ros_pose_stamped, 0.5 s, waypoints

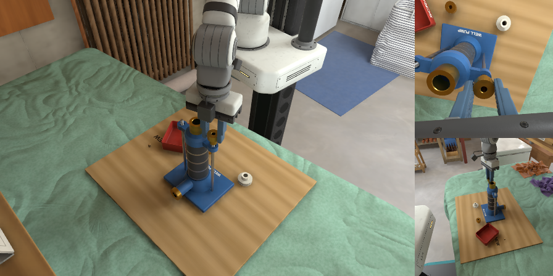R 493 344 1041, 0 0 -100, -42 91 0, 28. Camera 814 734 1538, -43 -56 -71, -79 61 0
pose: {position: {x: 0.4934, y: 0.3437, z: 1.0410}, orientation: {x: 0.218, y: -0.976, z: 0.000, w: 0.001}}
gripper: {position: 0.0278}

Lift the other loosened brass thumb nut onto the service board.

pose: {position: {x: 0.5041, y: 0.3709, z: 1.0785}, orientation: {x: 0.052, y: -0.999, z: -0.001, w: 0.001}}
gripper: {position: 0.0005}
